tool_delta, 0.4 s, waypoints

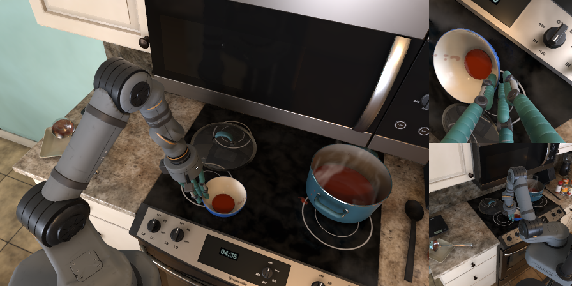R -13 902 605, 31 95 -2, -55 16 -82, 17. Base. Camera 971, 2 73 68, 100 -3 0

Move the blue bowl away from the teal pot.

R484514500499501502483 B500500500
